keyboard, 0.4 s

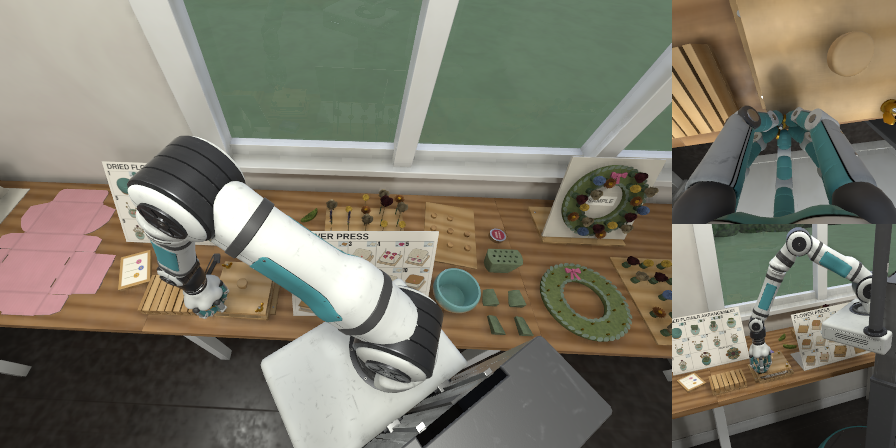R -360 865 311, 0 100 0, 39 0 -92, 13, tips 0 -16 147, 14 -4 147, 8 11 147, -7 11 148, -15 -5 147. Base. Camera 942, 0 82 58, 100 0 0

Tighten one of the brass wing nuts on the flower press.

> s1 e10 x13 index -6 3 2 middle -4 -7 2 ring 4 -5 2 little -4 -1 1
